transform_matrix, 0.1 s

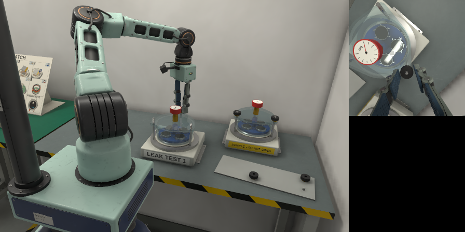R 535 -63 1006, 0 0 -100, 60 80 0, 36. Base. Camera -475 -323 1437, 87 25 -41, 29 -96 3
matrix: -0.803 0.595 0.003 0.535 0.595 0.803 -0.002 -0.063 -0.003 0.000 -1.000 1.006; gripper: 0.036
base: 0.000 0.000 0.000

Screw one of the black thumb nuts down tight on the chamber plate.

matrix: -0.968 0.251 0.003 0.535 0.251 0.968 -0.001 -0.063 -0.003 0.000 -1.000 1.006
